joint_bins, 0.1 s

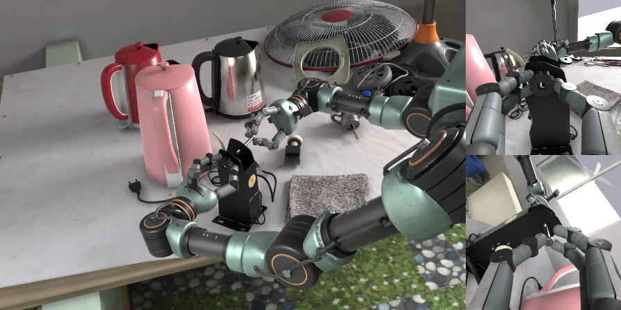R joints 29 12 57 -79 89 112, 589 -109 183, 12 99 1, 43 -6 90, 6, tips 0 -4 143, 12 22 147, -12 17 146. L joints 39 1 42 -88 92 160, 600 14 184, -2 -100 3, -98 1 -18, 24, tips 0 21 145, 12 -21 146, -12 -20 146. Torso joints 641. Camera -48 902 1004, 47 -66 -58, -85 -52 -9

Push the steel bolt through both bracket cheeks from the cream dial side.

127 128 132 126 128 159 0 128 128 128 128 128 128 128 128 128 128 128 128 128 128 128 19 128 128 128 128 128 128 128 128 128 128
